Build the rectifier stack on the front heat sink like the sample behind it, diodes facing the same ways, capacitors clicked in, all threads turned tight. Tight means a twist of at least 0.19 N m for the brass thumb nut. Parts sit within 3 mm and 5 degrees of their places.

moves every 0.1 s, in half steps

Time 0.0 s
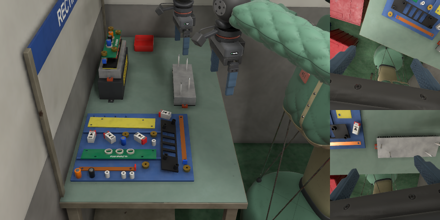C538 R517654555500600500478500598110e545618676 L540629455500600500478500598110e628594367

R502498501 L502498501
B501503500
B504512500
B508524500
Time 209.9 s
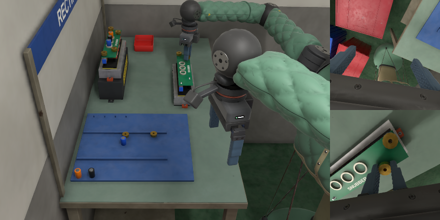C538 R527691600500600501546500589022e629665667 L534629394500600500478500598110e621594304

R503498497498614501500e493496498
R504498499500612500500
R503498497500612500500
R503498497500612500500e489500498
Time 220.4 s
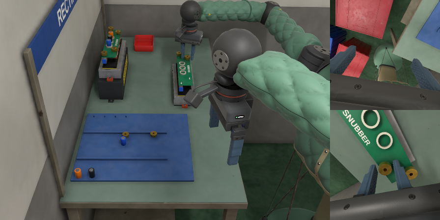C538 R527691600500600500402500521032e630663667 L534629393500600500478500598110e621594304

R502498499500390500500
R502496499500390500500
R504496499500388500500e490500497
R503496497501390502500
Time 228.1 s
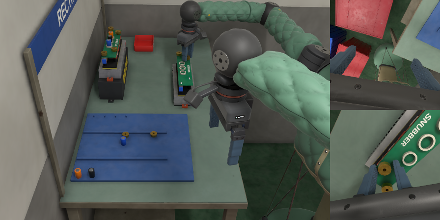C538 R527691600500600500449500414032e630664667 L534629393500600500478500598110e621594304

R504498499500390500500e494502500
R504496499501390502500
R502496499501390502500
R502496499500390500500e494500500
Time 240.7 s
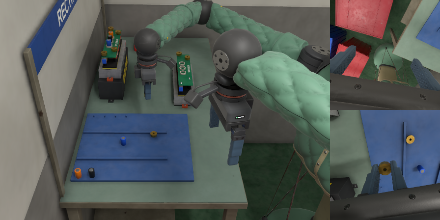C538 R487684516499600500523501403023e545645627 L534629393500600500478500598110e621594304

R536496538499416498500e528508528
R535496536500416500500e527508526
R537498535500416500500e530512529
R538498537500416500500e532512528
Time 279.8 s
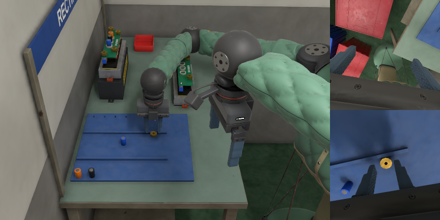C538 R492709495499600500600501502036e533674613 L534629393500600500478500598110e621593304

hold
hold
R501498502e496498495
Re494482496
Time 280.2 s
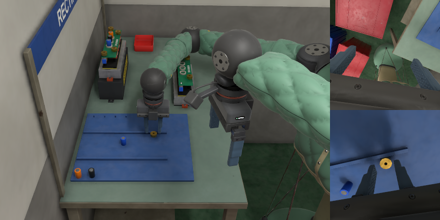C538 R492710495499600500600501502036e533673613 L534629393500600500478500598110e621593304

hold
Re497484499
hold
hold
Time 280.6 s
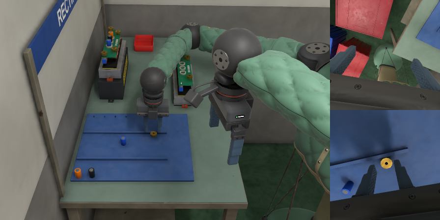C538 R492709496499600500600501502036e533669614 L534628393500600500478500598110e621592304

hold
hold
hold
hold
R504488500
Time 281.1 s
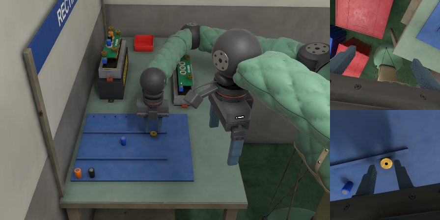C538 R492709496499600500600501502036e533669614 L534628393500600500478500598110e621592304

R504478500
R504472499
R504474499499498498500
R504482499
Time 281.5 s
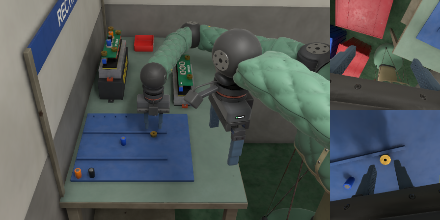C538 R492705495500600500600500502036e533668614 L534628393500600500478500598110e621592304

hold
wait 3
R503498501
R503498503
hold
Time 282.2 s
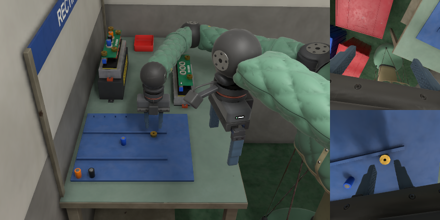C538 R493704496500600500600500503036e533667614 L534628393500600500478500598110e621592304

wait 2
R502500499
R502504499
R502512499
R502520499
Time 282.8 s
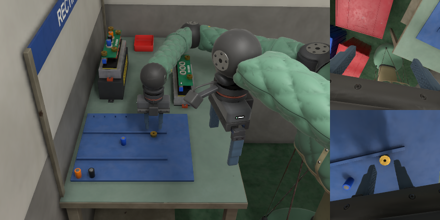C538 R493706495500600500600500503036e533668614 L534628393500600500478500598110e621592304

R502528499
R500532500
R500530500
R503524501
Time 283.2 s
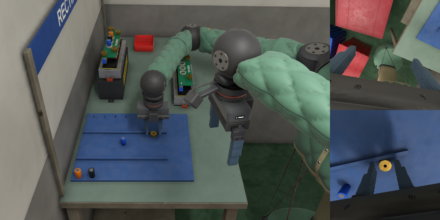C538 R492712495500600500600500503036e533671614 L534629393500600500478500598110e621592304

R503514501503500501500
R502506499
hold
hold
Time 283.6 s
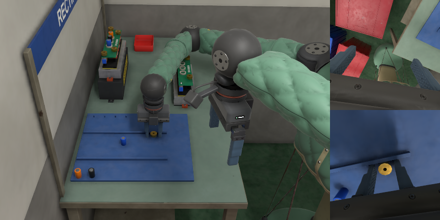C538 R493715495500600501600500503036e533672614 L534628393500600500478500598110e621592304

R503498501498500501464
hold
hold
R502496499
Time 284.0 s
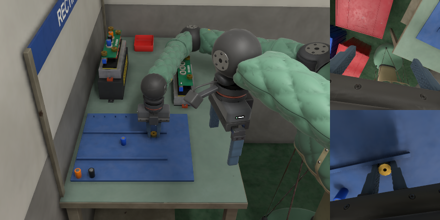C538 R493715495500600500600500503022e534672614 L534628393500600500478500598110e621592303

hold
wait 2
R502488499
R503476501
R504450505500496500500
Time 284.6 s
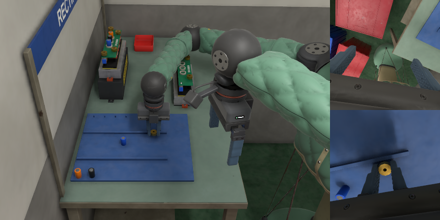C538 R493713495500600500600500503022e533671614 L534629393500600500478500598110e621592304

R506426511502488499500
R514410525502468499500e505462513
R523408543500450500500e517460528
R532410563499432498500e533464543 Le489506504
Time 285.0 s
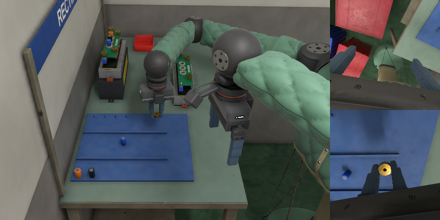C538 R495696501499600500597501524022e536663618 L534628393500600500478500598110e621592304

R537420576499420498500e543476550
R536442578500418500500e550478554
R540474583502416499500
R540486581502416499500
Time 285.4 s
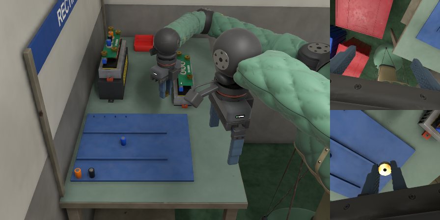C538 R504684519500600500561500579022e548659631 L534628393500600500478500598110e621592304

R541498579501416497500
R541496579499416498500
R539496579500416500500
R539496581500414500500
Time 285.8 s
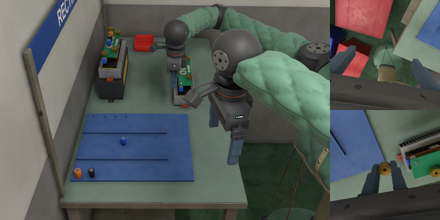C538 R512684537500600500503500600022e565659645 L534628394500600500478500598110e621592304

R540498577500416500500
R533502564500426500500
R528508551502438499500
R517514532502458499500
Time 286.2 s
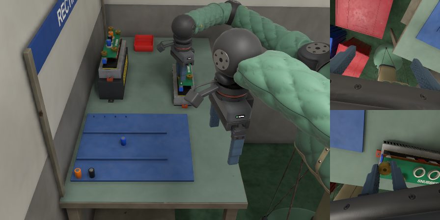C538 R518686550500600500454500589022e581658654 L534628394500600500478500598110e621592303

R508516516500478500500
R503510503500492500500
R504500499
hold
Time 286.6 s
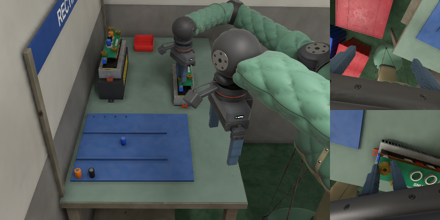C538 R519688551500600500449500586022e584658656 L534629393500600500478500598110e621592303

hold
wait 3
R501496497
hold
hold
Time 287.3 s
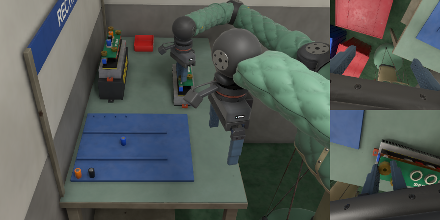C538 R519688551500600500449500586022e584658656 L534628394500600500478500598110e621592304

hold
R504498499
R504500499
R502504499
R502506499501500502500
